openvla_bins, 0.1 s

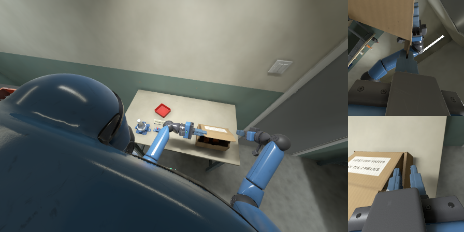R 421 105 736, -22 -6 97, 97 6 22, 20. L 185 105 701, 97 18 -13, 12 -92 -37, 2. Base. Camera 849, 0 -55 -84

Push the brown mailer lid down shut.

115 117 136 121 109 114 53 128 132 131 155 133 125 1 128 128 128
